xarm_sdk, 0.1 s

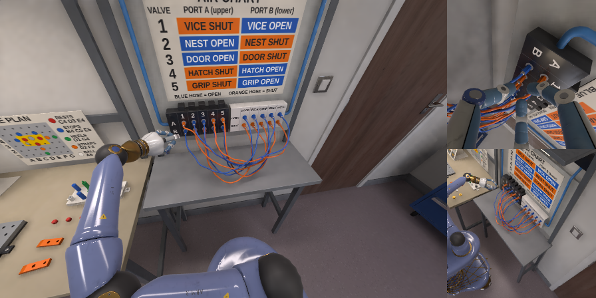R 567 260 230, 76 -53 -37, 32 -19 93, 20, tips 0 -18 146, 15 9 147, -16 9 146. Base. Head -10 41. Camera 22 137 618, 74 -13 -66, -18 -98 0
arm.set_servo_cartesian([567.5, 260.3, 229.6, 112.0, 1.6, 55.5])
arm.set_gripper_position(118)
arm.move_thumb(0.0, -18.1, 146.3)
arm.move_index(15.1, 9.1, 147.1)
arm.move_middle(-15.6, 8.8, 146.4)
base.move(0.0, 0.0, 0.0)
head.move(-10.1, 41.1)

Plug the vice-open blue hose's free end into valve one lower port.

arm.set_servo_cartesian([551.1, 271.5, 237.4, 112.0, 1.7, 55.2])
arm.set_gripper_position(119)
arm.move_index(14.2, 8.6, 146.8)
arm.move_middle(-15.6, 8.6, 146.1)
base.move(0.3, 0.0, 0.0)
